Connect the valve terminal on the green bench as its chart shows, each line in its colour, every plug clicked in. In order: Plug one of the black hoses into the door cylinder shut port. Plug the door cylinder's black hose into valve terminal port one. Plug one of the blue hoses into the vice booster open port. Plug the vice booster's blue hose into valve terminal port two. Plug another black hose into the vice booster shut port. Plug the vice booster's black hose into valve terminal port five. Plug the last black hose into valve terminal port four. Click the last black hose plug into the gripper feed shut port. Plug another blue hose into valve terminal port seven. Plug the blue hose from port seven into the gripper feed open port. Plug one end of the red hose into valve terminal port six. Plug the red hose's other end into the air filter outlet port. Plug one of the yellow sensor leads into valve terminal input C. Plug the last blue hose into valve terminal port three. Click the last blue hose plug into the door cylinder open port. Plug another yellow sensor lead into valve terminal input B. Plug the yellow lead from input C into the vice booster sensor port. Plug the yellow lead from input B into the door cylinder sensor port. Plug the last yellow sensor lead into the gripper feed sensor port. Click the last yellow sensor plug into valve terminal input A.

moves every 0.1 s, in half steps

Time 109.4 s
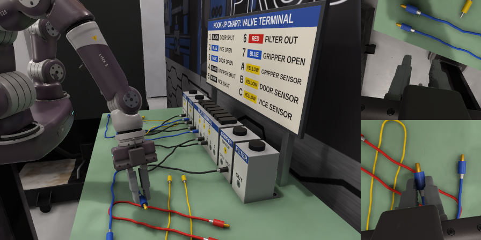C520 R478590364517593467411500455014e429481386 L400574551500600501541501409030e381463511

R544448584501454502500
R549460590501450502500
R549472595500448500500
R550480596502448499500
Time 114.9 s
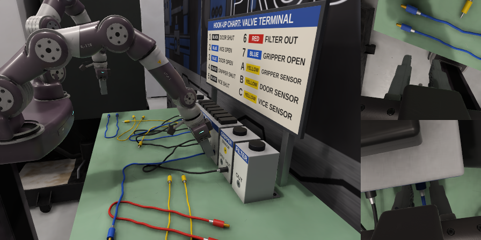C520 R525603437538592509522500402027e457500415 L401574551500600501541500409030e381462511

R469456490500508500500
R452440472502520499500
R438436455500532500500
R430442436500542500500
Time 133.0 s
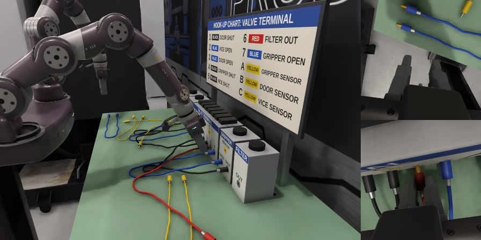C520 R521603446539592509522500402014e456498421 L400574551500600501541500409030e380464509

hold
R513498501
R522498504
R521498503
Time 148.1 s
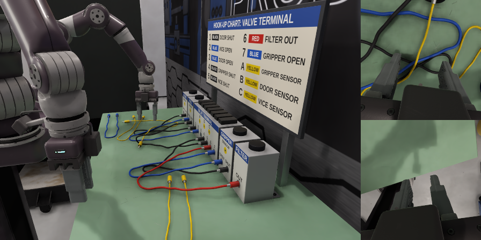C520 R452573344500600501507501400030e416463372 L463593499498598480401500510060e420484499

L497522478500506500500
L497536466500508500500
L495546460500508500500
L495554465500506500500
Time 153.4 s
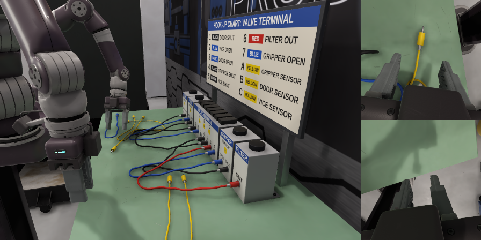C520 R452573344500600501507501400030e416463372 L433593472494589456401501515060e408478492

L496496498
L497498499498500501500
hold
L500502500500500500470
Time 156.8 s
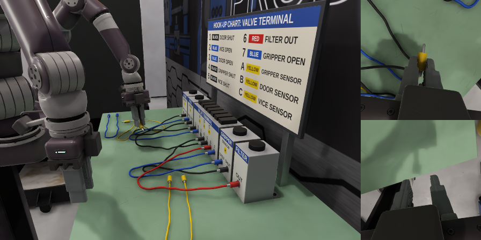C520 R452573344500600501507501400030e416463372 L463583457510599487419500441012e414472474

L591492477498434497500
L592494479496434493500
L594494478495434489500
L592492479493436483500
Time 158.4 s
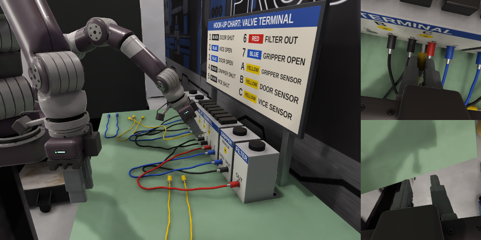C520 R452573344500600501507501400030e416463372 L516589448546588511522500403012e435498461

L504496502
L508494502
L509496503
L511498505
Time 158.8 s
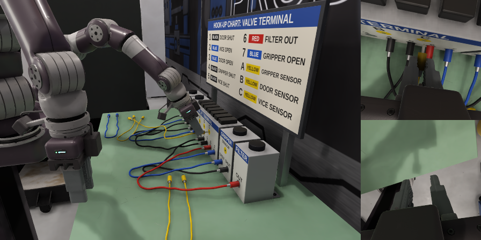C520 R452573344500600501507501400030e416463372 L518588448546588511522500403012e436499461

L511498505
L512496504
L508498504
hold
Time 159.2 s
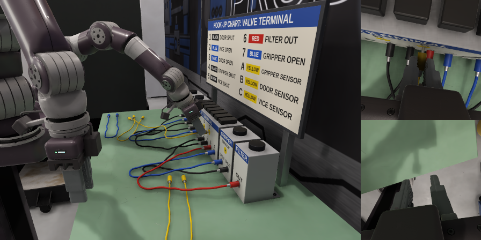C520 R452573344500600501507501400030e416463372 L520588449545588511522501403012e437501462

hold
hold
L512498504
L521498505
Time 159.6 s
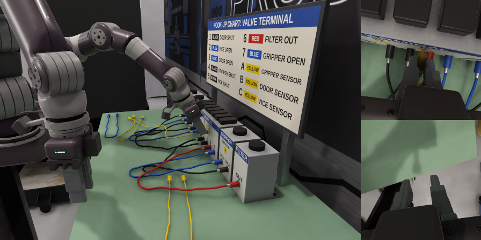C520 R452573344500600501507501400030e416463372 L521588449545589511522501403012e438502462

L521498505
L518496505
L515496504
hold
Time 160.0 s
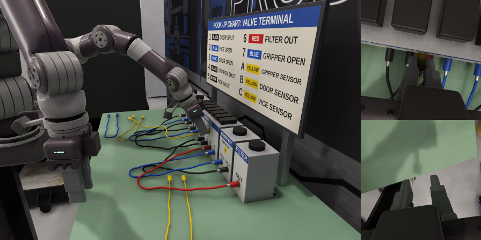C520 R451573344500600501507501400030e416463372 L522589450544589511522501402012e439504462

hold
L501496502
R501500502498500501500 L494496499
R499498503
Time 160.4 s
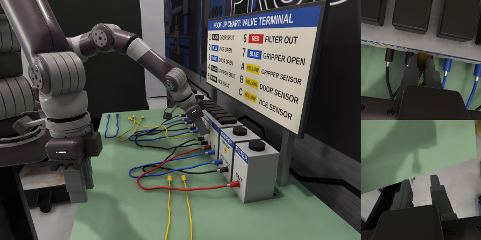C520 R452574344500600500507500400030e416463372 L522588450546588511522500403012e438503462

L497496499500500500515
L498496501
hold
hold
hold
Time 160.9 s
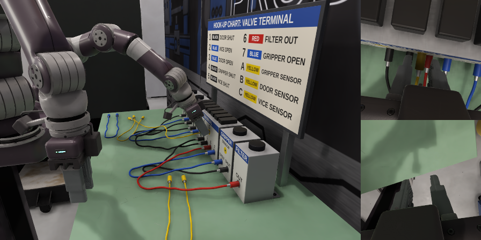C520 R452573344500600500507500400030e416463372 L522588449546588511522501403027e438503462

hold
L476488497500496500500
L452478496500488500503
L428474512498470501500
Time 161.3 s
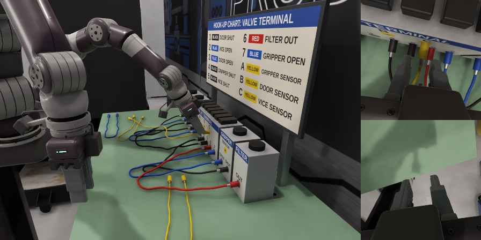C520 R452573344500600500507500400030e416463372 L516586449545588514528500404030e435499461

L415476535496452505500
L419484559497440507500
L428494575497434507529
L435500582496432508500
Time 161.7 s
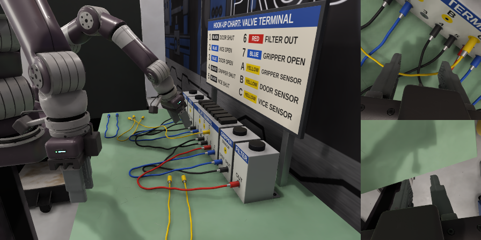C520 R452573344500600500507500400030e416463372 L501583461533590528566499425059e429490463

L435500582494432506500
L435500580495432503500
L433500579495432503500
L433502579493432504500
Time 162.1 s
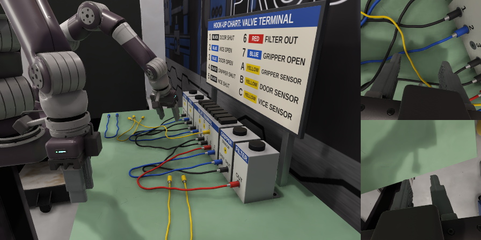C520 R452573344500600500507500400030e416463372 L488583478515592536594499465059e427486469

L435500580493434504500
L437500578494434502500
L434500578494432502500
L435498575493432500500
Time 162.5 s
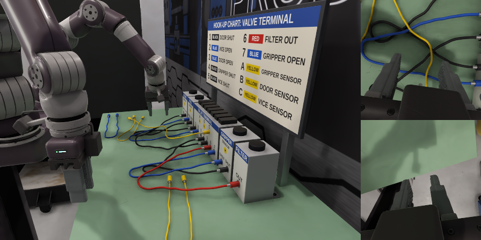C520 R452573344500600500507500400030e416463372 L475584493497594533599499512059e426483478

L434500573493432500500
L435504572494432499500
L438506573494432499500
L438512573493434497500
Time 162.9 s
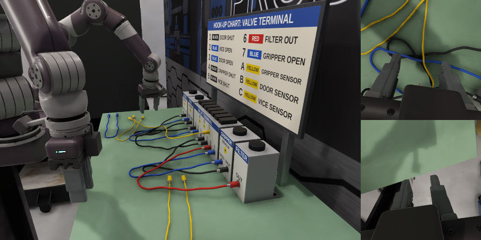C520 R452573344500600500507500400030e416463372 L462585508484596523582500558059e423480488

L440516572495434496500
L440520572497434495500
L440524572497434495500
L441526571497434495500
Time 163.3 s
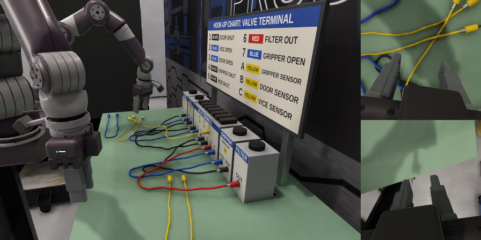C520 R452573344500600500507500400030e416463372 L450590523479597511545500589059e420481501

L445526568498436494500
L455520555499450496500
L468514538501466497500
L483506518502482499500
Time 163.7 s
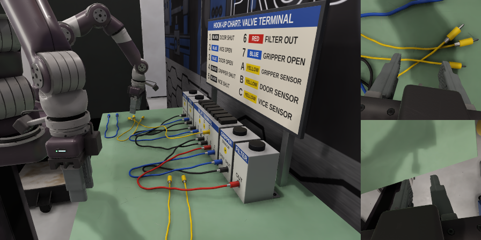C520 R452573345500600500507500400030e416463372 L442594534480598503513500599059e416482511

hold
hold
hold
hold
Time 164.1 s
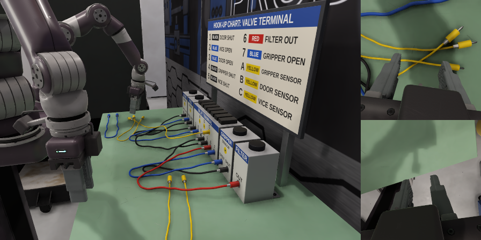C520 R452573344500600500507500400030e416463372 L442594534479598503512499599059e416483511

L484486508501514502500
L468472517501530504500
L452460525503546508500
L442458529504558509500
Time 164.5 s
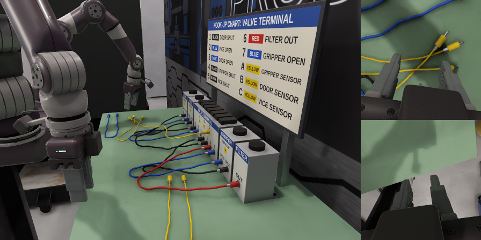C520 R452573345500600500507500400030e416463372 L436589537478597508532499595059e412478510

L439468531505564511500
L440482533505566511500
L441496535507566510500
L441508535508566509500
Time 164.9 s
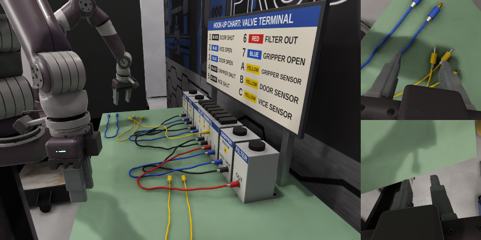C520 R452573345500600500507500400030e416463372 L422585545480595524576499565059e403473508

L443524534510564508500e475500510
L445536530509562506500e480510516
Re501498497 L457536522508550504500e478518510
L468528514506536501500
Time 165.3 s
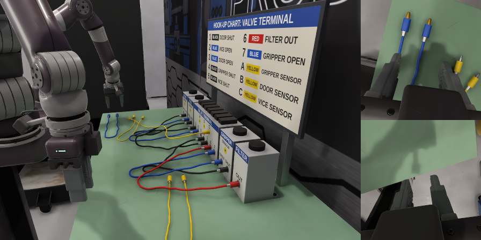C520 R452573345500600500507500400030e416463372 L412592552489592537595500530059e398475511

L483514507503520501500
hold
hold
hold
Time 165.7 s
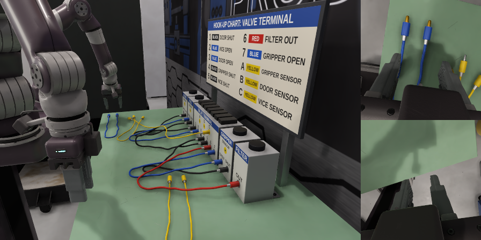C520 R452573345500600500507500400030e416463372 L411593552491592538597500524059e396476511

hold
hold
L497510514500500500470
L497522528503500501500
L496534544
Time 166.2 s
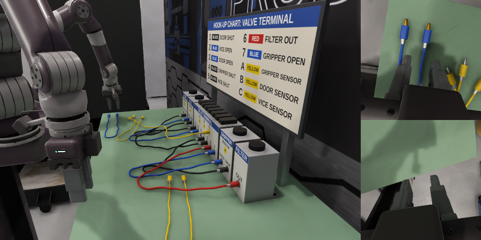C520 R452573344500600500507500400030e416463372 L411595555491592539597500525029e397479513

L496542551
L495554547503500501500
L496558534
L498544518504500499500
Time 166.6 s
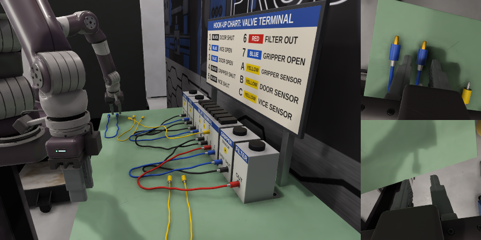C520 R452573345500600500507500400030e416463372 L410605563490591539597500525029e399490521

L499528506
L500514500
L499506498
hold
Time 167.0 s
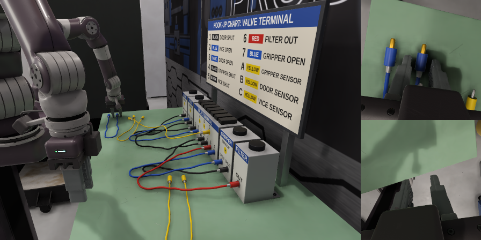C520 R452573344500600500507500400030e416462372 L410610565490590541597500525029e399494521

L499506498
hold
hold
hold
L499504498499500498470
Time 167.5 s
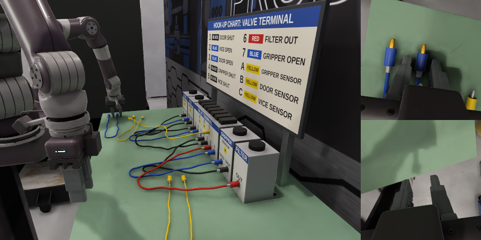C520 R452573344500600500507500400030e416463372 L410610565490590542597500525028e399494521

hold
hold
hold
L501500502
L501478502500502500500
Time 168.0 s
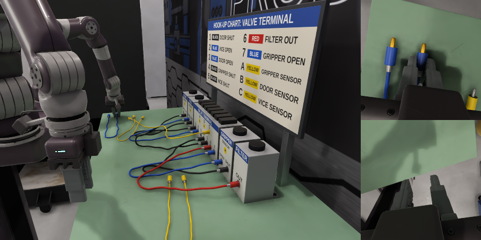C520 R452573345500600500507500400030e416463372 L410610565490591541597499524014e399493521

L502452499500504500500
Re500502500 L509424489500510500500e491430480
L522410476500516500500
L541416458498524501500
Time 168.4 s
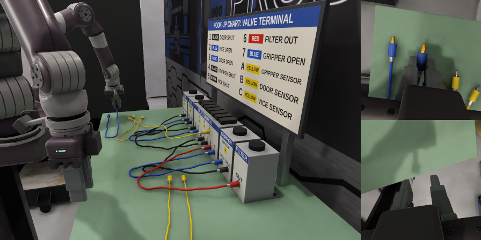C520 R452573345500600500507500400030e416463372 L414594561494590542599499515014e397481516

L557430445498528501500
L566440436498532501500
L568444433498532501500
L570450431497534499500
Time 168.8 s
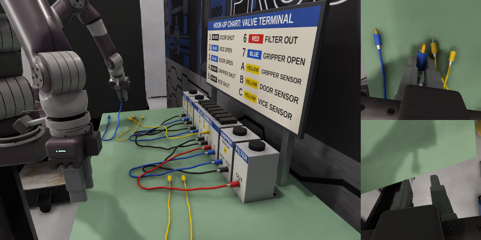C520 R452573345500600500507500400030e416463372 L428581548503591542600500493014e397470505

L570454429497534499500
L573462426500534500500
L576472423500536500500
L577482421497538499500
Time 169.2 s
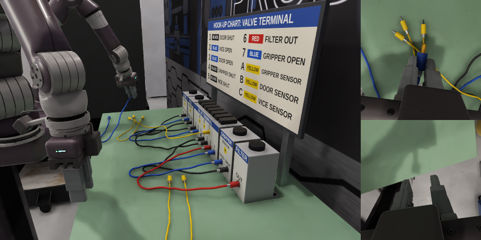C520 R452573344500600500507500400030e416463372 L444574532513590541595501468014e398465495

L578490419497538499500
L578496419497538499500
L578500419497540499500
L580502418497540499500
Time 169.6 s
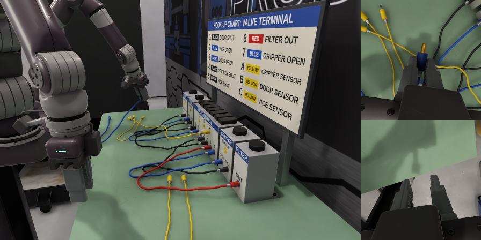C520 R452573344500600500507500400030e416463372 L458573517522591535584501446014e403466490

L578504416499538498500
L577508417499538498500
L576516420497538499500
L576526423497536499500
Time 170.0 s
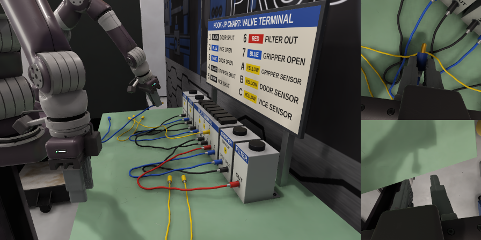C520 R452573344500600500507500400030e416463372 L477576498531591527564501424014e412470484

L575534425499536498500
L573540426499536498500
L572544428499534498500
L571548430499532498500
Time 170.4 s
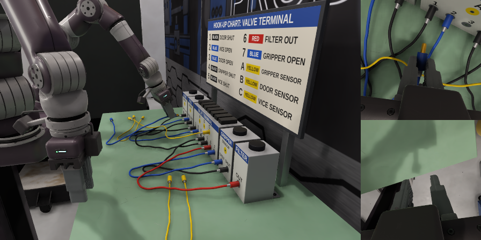C520 R452573344500600500507500400030e416463372 L491584485535591520546501411014e424479478

L572550435499532498500
L571560448499530498500
L566566463499526498500
L551560483499518498500
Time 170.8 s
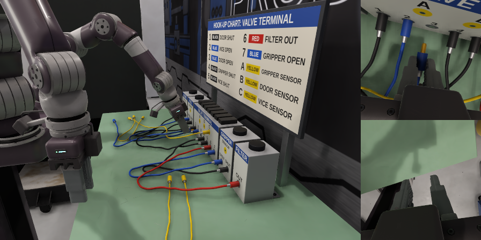C520 R452573344500600500507500400030e416463372 L507599473538592511526501403014e436494474

L532544498499510498500
L514522503
L502506503
hold
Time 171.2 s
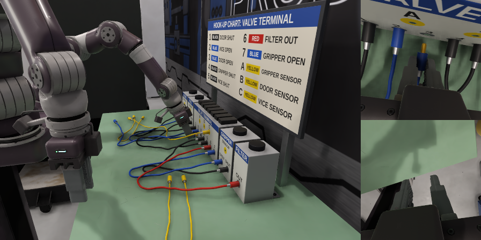C520 R452573344500600500507500400030e416463372 L510603473539592510523500403014e439500475

hold
hold
hold
L503494501499500503500
L507490500499500506500
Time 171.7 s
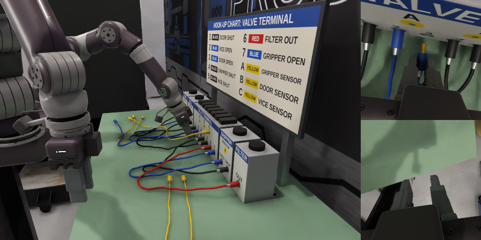C520 R452573344500600500507500400030e416463372 L511603473538592509523501403014e440500475

L508492502
L507498503
L508498504
L511496505
